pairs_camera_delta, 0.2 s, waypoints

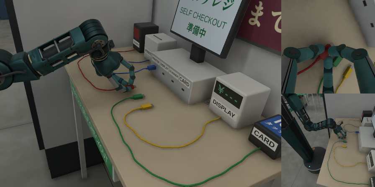R -43 -34 818, 57 57 59, 66 11 -74, 13, tips 0 -17 152, 8 4 148, -15 9 152. Base. Camera 426, 5 -86 -51

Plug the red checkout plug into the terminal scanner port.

position x=+21 y=-19 z=-12 rotation rx=+0.0 ry=+0.2 rz=-0.2 grip=-13 thumb thumb_x=+0 thumb_y=+16 thumb_z=-9 index index_x=-12 index_y=-8 index_z=-9 middle middle_x=+21 middle_y=-12 middle_z=-13 | base forward=+0 left=+0 turn_left=+0.0
